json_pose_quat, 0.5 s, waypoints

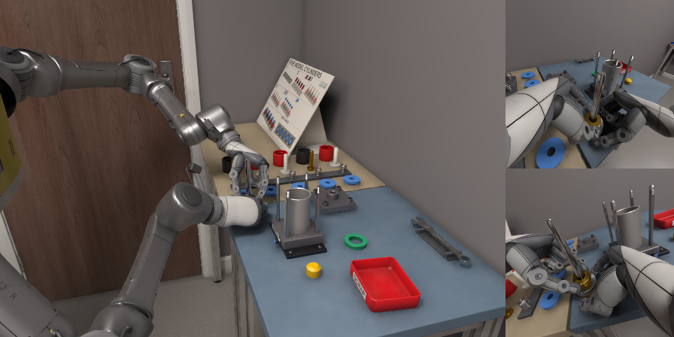R 619 51 16, 31 75 -59, 93 -38 0, 27, tips 13 19 134, 18 77 135, 7 48 68, -11 47 60. L 622 59 50, -21 -58 -79, -94 33 0, 17, tips 15 -26 134, 17 -70 136, 7 -47 69, -11 -46 61. Base. Camera 444 -740 500, 21 89 -42, 97 -24 -2
{"right": {"position": [0.619, 0.051, 0.016], "rotation": [0.253, -0.738, -0.498, -0.378], "gripper": 0.027, "thumb": [0.013, 0.019, 0.134], "index": [0.018, 0.077, 0.135], "middle": [0.007, 0.048, 0.068], "ring": [-0.011, 0.047, 0.060]}, "left": {"position": [0.622, 0.059, 0.050], "rotation": [0.266, 0.546, -0.772, 0.187], "gripper": 0.017, "thumb": [0.015, -0.026, 0.134], "index": [0.017, -0.070, 0.136], "middle": [0.007, -0.047, 0.069], "ring": [-0.011, -0.046, 0.061]}, "base": [0.000, 0.000, 0.000]}

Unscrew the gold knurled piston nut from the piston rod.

{"right": {"position": [0.619, 0.051, 0.014], "rotation": [0.252, -0.739, -0.498, -0.378], "gripper": 0.012, "thumb": [0.017, 0.045, 0.128], "index": [0.019, 0.052, 0.128], "ring": [-0.011, 0.046, 0.061]}, "left": {"position": [0.621, 0.059, 0.049], "rotation": [0.225, 0.682, -0.655, 0.234], "gripper": 0.002, "thumb": [0.015, -0.038, 0.131], "index": [0.019, -0.058, 0.132], "middle": [0.007, -0.048, 0.068], "ring": [-0.011, -0.046, 0.060]}}
